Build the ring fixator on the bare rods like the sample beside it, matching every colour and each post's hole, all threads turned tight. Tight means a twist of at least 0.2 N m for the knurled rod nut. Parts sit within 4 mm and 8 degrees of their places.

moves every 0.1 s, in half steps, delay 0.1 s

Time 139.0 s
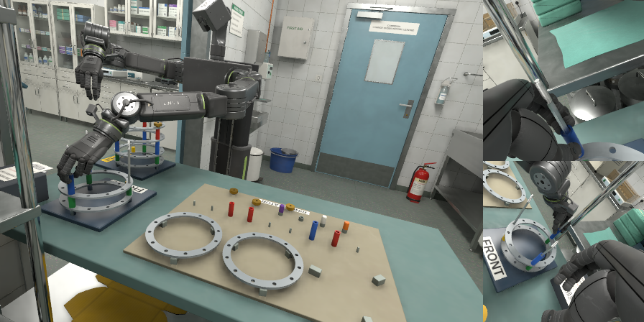C519 R391537468500600500520500402030t513518605i519560606m506561605r491534555l482533550e365509560 L411573398464593500516506599020t512476604i520444605m505444605r492465548l482467544e497526460

hold
Lm501499501r500501503l500500501
Ll501500501
Lt501501500r500501502l501500501
Lr500500502l500500501
Ll500500501
Ll500500501
Ll500500501
Ll500500501
L503498503
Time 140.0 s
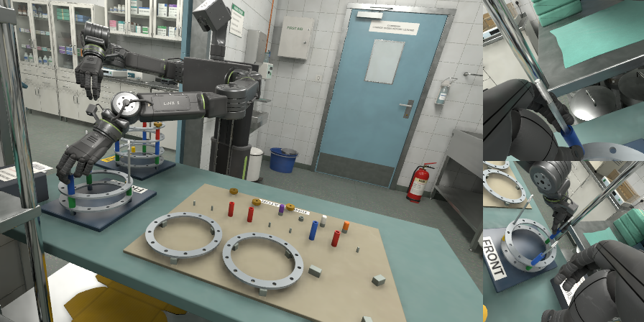C519 R391537468500600500520500402030t513518605i519560606m506561605r491534555l482533550e365509560 L412573398464593500515506599023t513478604i520443605m506442606r492467555l482467549e497526460

hold
Ll501500501
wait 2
L510484502
L522470501
L551450500
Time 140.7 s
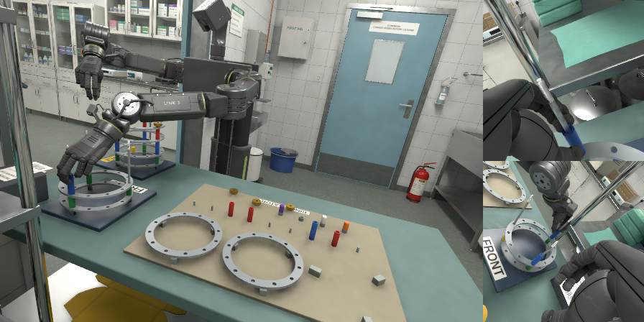C519 R391537468500600500520500402030t513518605i519560606m506561605r491534555l482533550e365509560 L412572398464593500515506599023t513478604i520443605m506442606r492466555l482467550e499526459

L582442499500502500500
L613456499500502498500
L631476502500504498500e617484498
L643496504501506496500e625490508
L647504505e625490517
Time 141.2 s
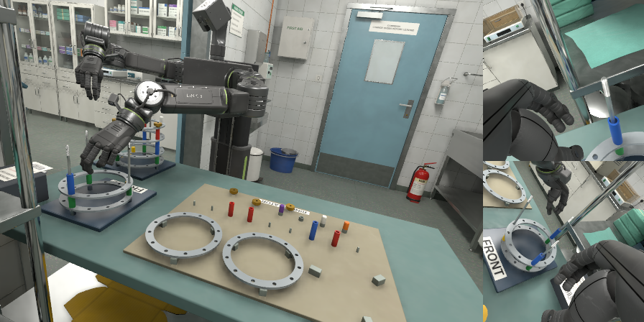C519 R392537468500600500520500402030t513518605i519560606m506561605r491534555l482533550e365509560 L431565397465594500517507598023t513478604i520443605m506442606r492466555l482467550e520522458

L648508508503506497500
L648510508503506497500
L648510508503506495500
L648510508
L646510507501504496500
